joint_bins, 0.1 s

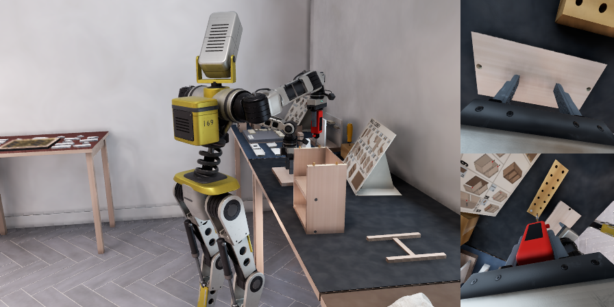R joints 104 1 -112 41 -64 86 115, 584 -52 1068, 1 0 -100, -98 -20 -1, 42. L joints 72 11 -95 67 77 -76 24, 493 36 841, 0 0 -100, -56 -83 0, 70. Torso joints 465. Base. Camera -920 -1290 1432, 60 76 -25, 78 -63 -3

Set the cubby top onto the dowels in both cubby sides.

128 128 128 127 128 128 128 74 125 127 128 124 127 130 126 163 128 128 128 128
